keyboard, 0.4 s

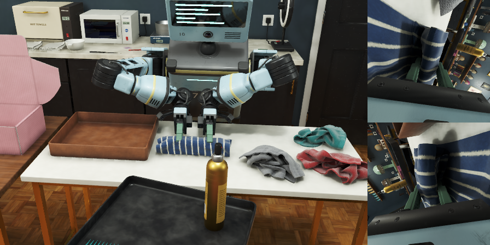R -12 634 1173, -4 48 -88, 3 88 48, 36. L 98 633 1164, -4 48 -88, -2 -88 -48, 37. Base. Camera 1477, 0 43 90, 100 -1 0

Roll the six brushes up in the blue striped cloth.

R> r7 i6 x4 L> r8 w2 i6 x4
